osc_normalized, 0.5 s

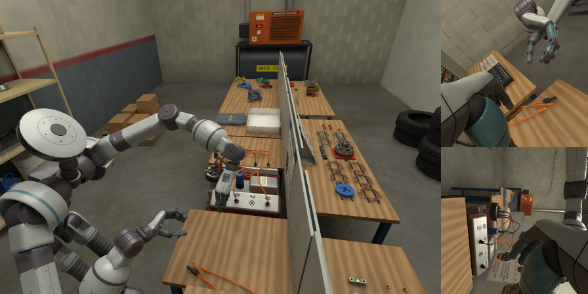R 644 -65 304, 81 34 -48, -28 94 20, 49, tips 21 23 153, 34 93 154, 9 93 154. L 812 76 327, 0 1 -100, 21 98 1, 58, tips 22 -2 153, 22 -107 154, 8 -54 93. Base. Camera 960 -746 1148, -15 84 -52, 99 16 -4

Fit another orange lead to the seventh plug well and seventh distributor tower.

[-0.033, -0.235, -0.098, -0.142, 0.416, -0.383, 0.17, 0.000, 0.000, 0.000, 0.000, 0.000, 0.000, 0.000, 0.000, 0.000, 0.015, -0.432, -0.557, -0.001, -0.002, -0.015, 0.48, 0.016, -0.110, -0.100, 0.029, 0.110, -0.112, 0.000, 0.000, 0.000, 0.000, 0.000, 0.000]
